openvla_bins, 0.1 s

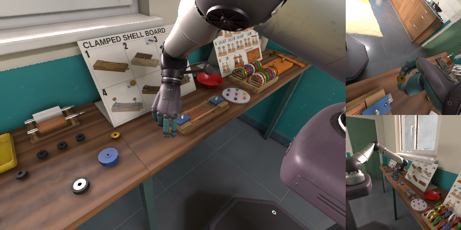R -3 44 549, -2 77 64, -19 62 -76, 20, tips 15 30 124, 24 66 125, 7 65 125, -10 40 60, -21 40 54. Base. Camera 446, 2 -77 -64

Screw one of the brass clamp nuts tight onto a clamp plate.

131 122 131 129 103 107 14 128 128 128 128 128 128 128 128 128 128 128 128 128 128 128 128 128 128
